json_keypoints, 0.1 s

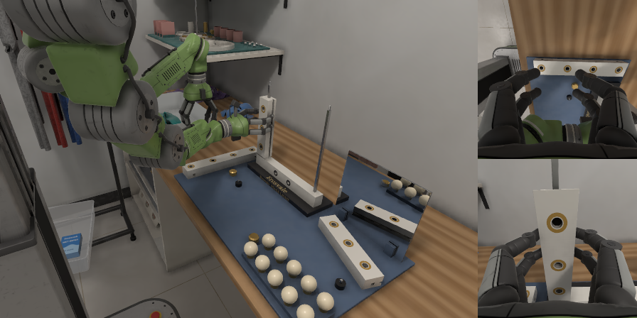R 632 140 997, 100 0 2, 0 -100 0, 42, tips 18 -29 145, 18 30 146, -18 30 145, -18 -29 145. L 434 262 974, 1 -1 -100, 100 0 1, 54, tips 18 35 147, 18 -35 147, -18 -36 147, -18 35 146. Base. Camera 40 -646 1391, 46 74 -50, 86 -52 2
{"right": {"points": [511.8, 139.8, 994.8, 631.8, 171.0, 996.7, 631.7, 108.6, 996.5], "thumb": [18.3, -28.5, 145.3], "index": [18.4, 29.9, 145.8], "middle": [-18.4, 30.1, 145.5], "ring": [-18.4, -28.5, 145.4]}, "left": {"points": [433.5, 262.8, 1093.8, 471.2, 262.3, 974.0, 397.0, 262.0, 973.6], "thumb": [18.3, 35.1, 146.5], "index": [18.4, -35.1, 146.9], "middle": [-18.4, -35.7, 146.8], "ring": [-18.4, 35.1, 146.4]}, "base": [0.0, 0.0, 0.000]}

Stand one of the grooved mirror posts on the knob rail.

{"right": {"points": [513.7, 139.9, 989.0, 633.7, 163.4, 990.8, 633.6, 116.0, 990.7], "thumb": [18.4, 11.4, 125.3], "index": [18.4, -25.3, 110.8], "middle": [-18.4, -25.1, 111.4], "ring": [-18.4, 25.4, 112.4]}, "left": {"points": [433.6, 262.7, 1093.7, 471.3, 262.2, 973.9, 397.1, 261.9, 973.5], "thumb": [18.3, 35.7, 146.5], "ring": [-18.4, 35.5, 146.1]}, "base": [-0.1, 0.0, 0.000]}
